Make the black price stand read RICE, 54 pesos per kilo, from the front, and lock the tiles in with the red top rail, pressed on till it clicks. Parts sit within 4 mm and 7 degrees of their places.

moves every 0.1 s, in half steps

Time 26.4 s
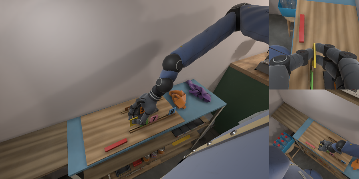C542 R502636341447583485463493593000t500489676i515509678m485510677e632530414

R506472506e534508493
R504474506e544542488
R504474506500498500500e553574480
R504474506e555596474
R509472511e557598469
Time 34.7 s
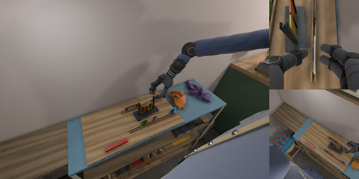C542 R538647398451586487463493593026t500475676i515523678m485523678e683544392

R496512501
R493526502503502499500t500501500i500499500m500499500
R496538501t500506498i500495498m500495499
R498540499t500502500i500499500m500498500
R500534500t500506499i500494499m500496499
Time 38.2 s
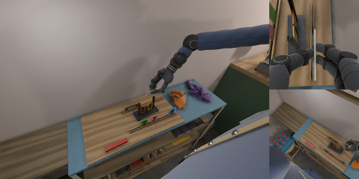C542 R536634396451586488462492592000t500490676i515510678m485511678e683539393

R456434432498488499500
R452444424498488499500
R455456428498490499500
R463470436497494501500
R471482450497496501500
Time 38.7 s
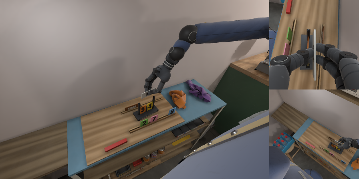C542 R525622379452586483455493589000t500490676i515510678m485511678e673537400

R480494466e482496509
R488502479500498500500e488502504
R495506490e498504499
R499508496
R499504497
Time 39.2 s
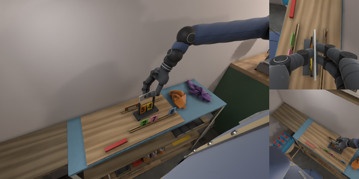C542 R522622375453586482453493588000t500490676i515510678m485511678e670537401

hold
R499498497
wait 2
R501502498500502500500
R502506501499504497500
R502506501
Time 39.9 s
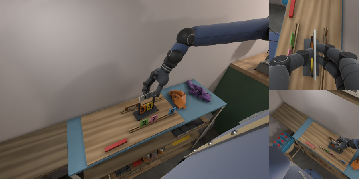C542 R523624375453586482455494589000t500490676i515510678m485511678e670538401

R500504500
R501504498
R501504498
R499506497
R499508497
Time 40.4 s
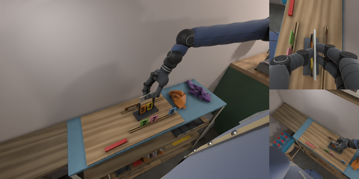C542 R523625375453586482455494589000t500490676i515510678m485511678e670539401

R499508497
R499506497
R499504496
R499502496
hold
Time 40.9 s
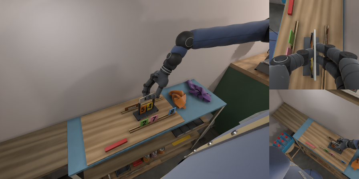C542 R523628375453586482455494589000t500490676i515510678m485511678e670540401

hold
hold
R499510497
R499524497
R499536497
R499538497500502500500
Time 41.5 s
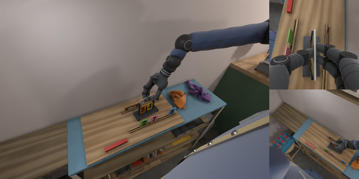C542 R523631375453586482455494589000t500490676i515510678m485511678e669543400

R499532497
R499522497
hold
hold
hold
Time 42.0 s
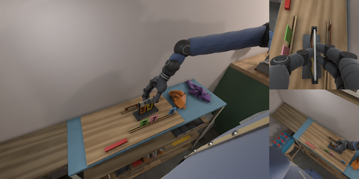C542 R523637375453586482456494589000t500490676i515510678m485511677e669546400

Rt500517492i500486494m500487494
Rt500506497i500495498m500495498
Rt500499500i500501500m500501500
Rt500498500i500502500m500502500
Rt500497500i500503500m500503500
R498498495t500496500i500504500m500504500
Rt500487500i500512500m500512500
R499496497t500480500i500519500m500520500
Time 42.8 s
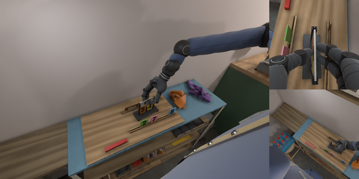C542 R523638375453586482456495589007t500485677i515514678m485515678e669546400

Rt500475500i500523500m500524500
Rt500473500i500525500m500527501
Rt500473500i500529500m500529500
Rt500472500i500530500m500530500
R499490497t500471500i500531500m500529500
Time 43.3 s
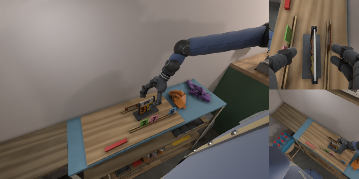C542 R523637375453586482456495589088t500444677i515553679m485555679e669546400

R499474497t500472500i500528500m500527500e504482501
R498452495t500483500i500519499e503472503
R493426489501498498500t500490499i500511499e499462508
R479424474501490496500t500495499m500503499e466462520
R451452445503474491500e414468542
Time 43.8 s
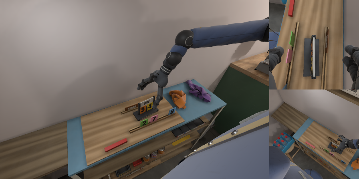C542 R521625373454587481453494588143t500417677i515582678m485582679e667538402

R434486429507460486500t500499500
R434508429512454483500
R442516434515450482500
R448520436517450482500
R449522438518450485500e340482522
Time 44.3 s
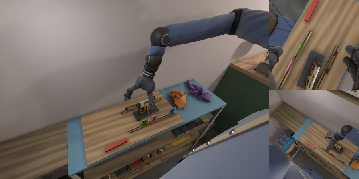C542 R508626358473593476424495565144t500416677i515582678m485582678e627534415

R450526436518448485500e339480513
R448526436521448488500e339484502
R446530435522448491500e336488491
R449532434524446491500
R447534433525444494500e343514470
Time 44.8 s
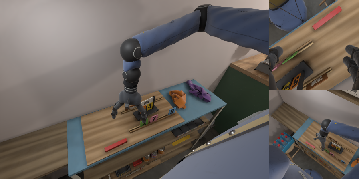C542 R495634342493599485403496523144t500416677i515582678m485582678e584531414

R445536431527442496500e350522462
R446544424527442501500e349522448
R446546424527442503500e355512442
R448544429520456503500e375486447
R456538443511474504500e397456450
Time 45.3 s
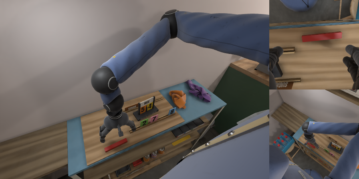C542 R481645325496600505404498471144t500416677i515582678m485582678e545533401

R469528462505488504500e430452463
R483520475e463472479
R494512487499500502500e486490491
Re502500501
R500498500500500500500
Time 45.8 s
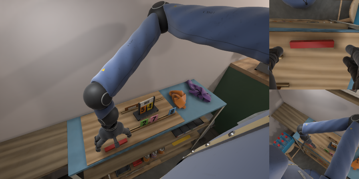C542 R476652318494599509407498463144t500416677i515582678m485582678e533526395

R499496497
R499498497t500503500i500498500m500498500
R501510503t500504501i500498501m500497501e503492503
R506524508500502500500t500502500i500499500m500498500e496474499
R504534508t500504501i500497501m500496501e496488499
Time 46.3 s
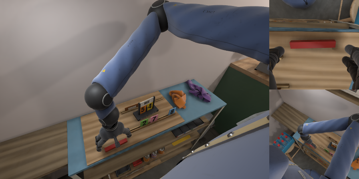C542 R476654319495599509407498463139t500419677i515581679m485580678e532523394

R501540503t500510502i500492502m500492502e502518501
R503540499t500499499i500500499m500501499e506534502
R503530499m500503499e503524499
R500516500
hold
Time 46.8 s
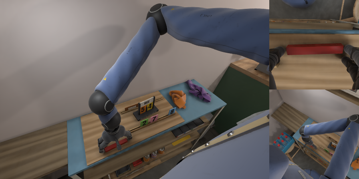C542 R477663320495599509407498464138t500419677i515580678m485580678e531528394

hold
R499498496
hold
hold
Rt500509500i500492500m500493500
Rt500514500i500487500m500488500
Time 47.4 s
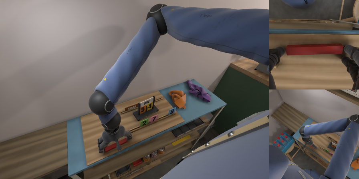C542 R476663320494599509407498464132t500423676i515577678m485577678e531528394

Ri500487500m500488500
Rt500503500i500500501m500488500
Rt500497501i500496501m500499500
Rt500507503i500487502m500494501
Rt500519503i500478502m500488501
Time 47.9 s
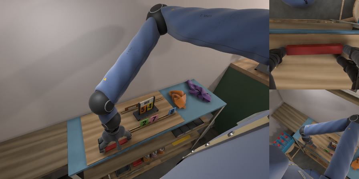C542 R476663320495599509407498464121t500426677i515573678m485565678e531528394

Rt500527502i500477502m500482501
R501492498
R503476503t500528499i500470500m500487499
R512456515t500527499i500465500m500490499
R529438533500498500500i500462501m500492499
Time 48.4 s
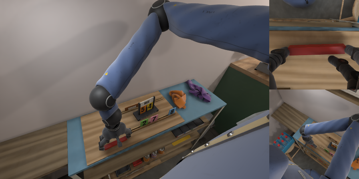C542 R478657322494599509407498463106t500433677i515578676m485544678e533524395

R544428551500496500500i500461501
R552430564500496500500t500523500i500464502m500499500e589432547
R556436570500496500500t500520500i500466502m500502500e600436547
R560442573501496498500t500516500i500469502m500505500e607440545
R558450573501496498500t500513500i500472502m500508500e607452539
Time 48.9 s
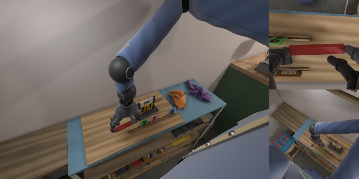C542 R493640340493599508408497460107t500431677i515577676m485544678e556508406

R550458564501496498500t500510500i500475502m500509500e599462532
R540468550i500476502m500507500e585472525
R526476534t500513501i500475502e560480516
R514486520t500518501i500473502m500499500e533488507
R506492506t500523501i500469502m500494500
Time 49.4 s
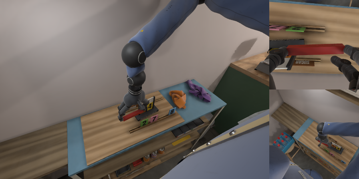C542 R501634351494599508409498458111t500430676i515575676m485551678e574500411

Rt500527500i500465501m500490499
Rt500527500
Rt500525501i500467502m500496500
Rt500522501i500469502m500501501
Rt500518501i500472502m500505501
R505490504t500515501i500474502m500507501
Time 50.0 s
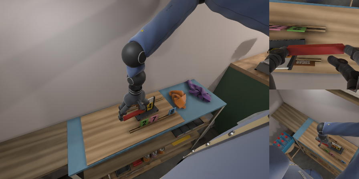C542 R501634351494599508409498459107t500430676i515576676m485544678e574500411

R512478515t500513501i500476502m500507500
R530468536t500512501m500506500
R546466558t500515501i500473502m500502500
R558470572t500519501i500470502m500497500e618476515
R563474576t500524501i500467502m500492500e619476509
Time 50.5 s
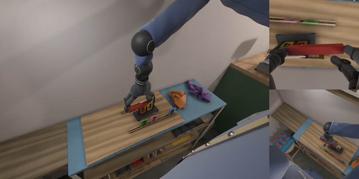C542 R509628360494599508409498459111t500429676i515575676m485551678e592495414

R556482570t500527500i500465501m500491499e608484505
R546490556t500526500
R531496540t500523501i500468502m500499500
R519502525t500519501i500470502m500504500
R509508511t500516501i500473502m500506501
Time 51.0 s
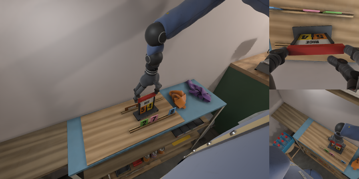C542 R521626376494599508409498458107t500430676i515575676m485544678e612493414

R503508503t500514501i500475502m500507500
R501506498t500513501i500476502m500506500
R499502496502498501500
R499500496t500516501i500472502m500500501
Rt500521501i500469502m500496500
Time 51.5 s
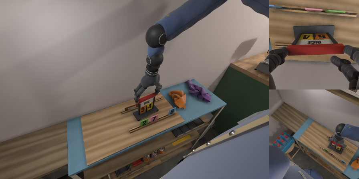C542 R522627377493599509409498458111t500429676i515575676m485551678e613494414

Rt500524501i500467502m500493500
Rt500525500i500465501m500493499
Rt500523501i500466502m500496500
R499502497t500521501i500469502m500499500
R499508497t500519501i500471502m500503500
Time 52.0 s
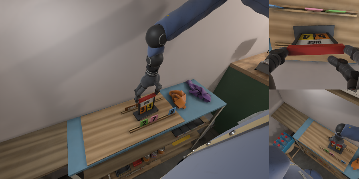C542 R522628377493599509409498458107t500430676i515575676m485544678e613495414

R499510497501502498500t500516501i500473502m500505500
R499506497t500515501i500474502m500506500
R499504496500500500500t500514501i500475502m500505500
R501506496t500515501i500473502m500502500
R501508496t500518501i500470502m500499500
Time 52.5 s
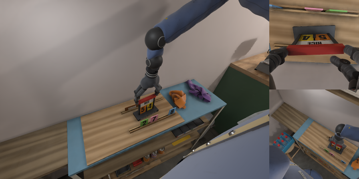C542 R522630377494599509409498458111t500429676i515575676m485550678e612497415

R499508497t500521501i500468502m500496500
R497506497t500522501i500467502m500495500
R497506497t500522501
R497508497i500469502
Rt500520501i500470502m500501500
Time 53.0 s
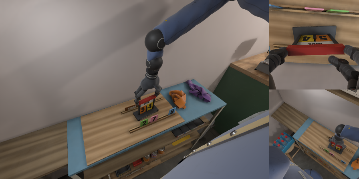C542 R522632377494599509409498458108t500430676i515575676m485545678e611498415

Rt500519501i500471502m500502500
Rt500517501i500472502m500503500
Rt500517501i500473502m500503500
R499506497i500473502
Rt500518501i500472502m500501500
R499502497
R499498497t500520501i500471502m500499500e504496499
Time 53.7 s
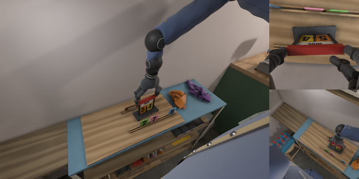C542 R522632377494599509409498458110t500429676i515574676m485549678e611498415

R499496497t500521501i500470502m500498500
R499494497
R499494497
Rt500520501i500471502
hold
Rt500519501i500472502m500501500
Rt500516501i500476502
Rt500507501i500490502
R499496497t500499500i500501500
Rt500498500i500502500m500502500
Rt500497500i500503500m500503500
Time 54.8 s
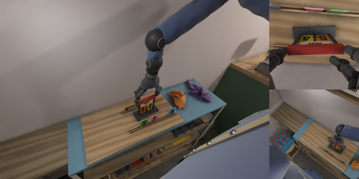C542 R522631377494599509409498458113t500427676i515577676m485548678e611497415

Rt500496500i500503500m500505500
Rt500491500i500508501m500517500
Rt500487500i500509502m500532500
Rt500492501i500506502m500528500
Ri500503500m500519499
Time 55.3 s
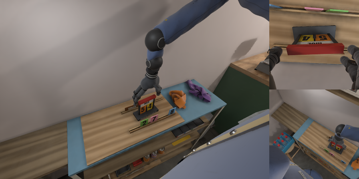C542 R522631377494599509409498458145t500414676i515587678m485576679e611497415

Ri500499500
Rt500501500i500497500
Rt500501500i500496500
R499486497
R499468497
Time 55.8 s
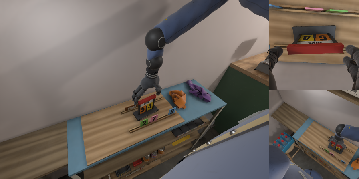C542 R522630377494599509409498458144t500416677i515583678m485582678e612496415

R510450495499500504500
R523444493497498509500
R537448498494498517500e618476483
R541460497492498523500e643490477
R542468495491496527500e660516470
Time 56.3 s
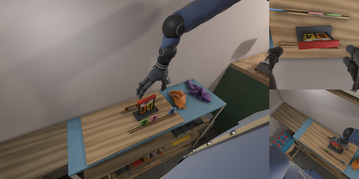C542 R529618376483598505410487457144t500416677i515583678m485582678e633490411

R540474495491496527500e667536464
R539474496491498526500e670542454
R540476495489498526500e669548444
R542476495490496528500e666550430
R544478496491496526500
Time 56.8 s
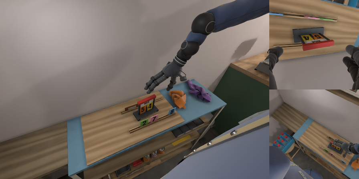C542 R540612375457590496419460457144t500416677i515583678m485582678e673499399

R548476495492498525500
R544480494494498519500
R532490494496500511500
R516498497
R505502498
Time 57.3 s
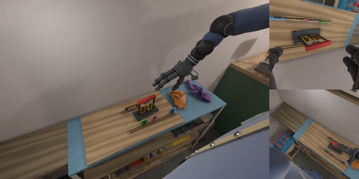C542 R548609374447585492425449458144t500416677i515583678m485582678e697507384

hold
R499498497
hold
hold
hold
hold
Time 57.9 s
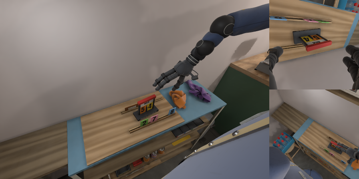C542 R548609374448585492424449458144t500416677i515583678m485582678e698507384

hold
hold
hold
hold
hold
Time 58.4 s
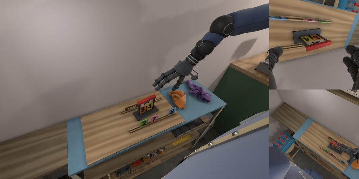C542 R548609375448585492424449458144t500416677i515583678m485582678e697507384

hold
hold
hold
hold
hold
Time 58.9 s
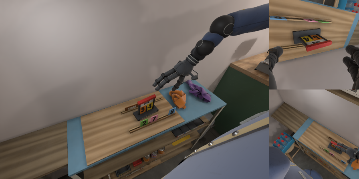C542 R548609375448585492424449458144t500416677i515583678m485582678e697507384

done
